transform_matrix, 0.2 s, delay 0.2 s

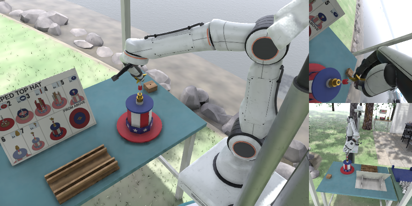R 583 43 1117, -3 -43 -90, 98 -18 5, 1, tips 21 55 176, 34 76 178, 9 77 178, -15 61 80, -31 60 72. Base. Camera -168 661 1857, 53 -51 -68, -66 -75 4
matrix: 0.181 0.983 -0.031 0.583 0.884 -0.176 -0.433 0.043 -0.431 0.051 -0.901 1.117; gripper: 0.001; thumb: 0.021 0.055 0.176; index: 0.034 0.076 0.178; middle: 0.009 0.077 0.178; ring: -0.015 0.061 0.080; little: -0.031 0.060 0.072
base: 0.000 0.000 0.000

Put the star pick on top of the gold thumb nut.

matrix: 0.180 0.983 -0.030 0.581 0.884 -0.176 -0.434 0.049 -0.432 0.051 -0.900 1.116; gripper: 0.000; thumb: 0.024 0.072 0.170; index: 0.031 0.067 0.174; middle: 0.008 0.069 0.173; ring: -0.014 0.060 0.079
